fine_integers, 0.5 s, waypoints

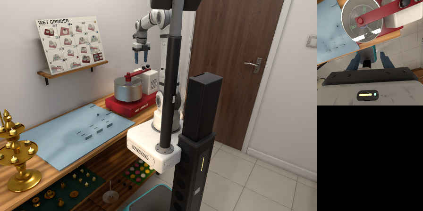R 470 -156 1172, 0 0 -100, -7 -100 0, 60. Base. Camera -656 809 1611, 62 -64 -46, -69 -72 6
46981,-15626,117179,31367,-1026,53,6027,0,0,0

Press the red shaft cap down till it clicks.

done
